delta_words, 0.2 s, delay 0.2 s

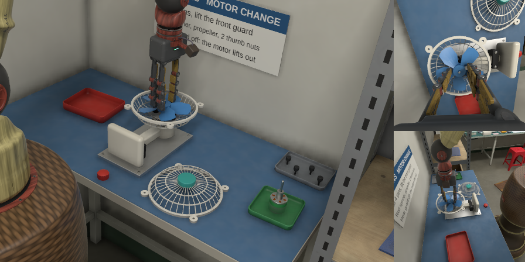R -28 639 1145, 0 100 0, -63 0 -77, 44. Base. Camera 1565, 5 54 84, 100 -9 0

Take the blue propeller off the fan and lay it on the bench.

R left 1 down 1 away 1 tipaway 0 close 44 B500500500
